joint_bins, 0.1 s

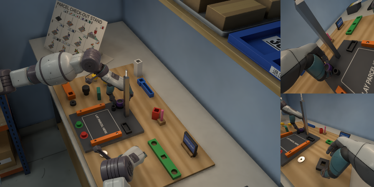R joints 63 52 -59 131 41 -59 64, 562 -37 73, -8 40 -91, 96 27 3, 67, tips 22 14 153, 29 102 154, 5 102 155. L joints 44 50 -18 110 57 -69 -2, 694 320 62, 5 -1 -100, -87 49 -5, 27, tips 22 -34 153, 30 -81 154, 5 -81 155. Torso joints 482. Base. Camera 268 -699 1057, 35 67 -65, 90 -44 3

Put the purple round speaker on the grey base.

126 127 127 127 126 129 128 146 128 128 128 128 128 128 128 128 128 128 128 128 128 128 128 128 25 128 133 130 128 126 128 127 126 129 128 128 128 128
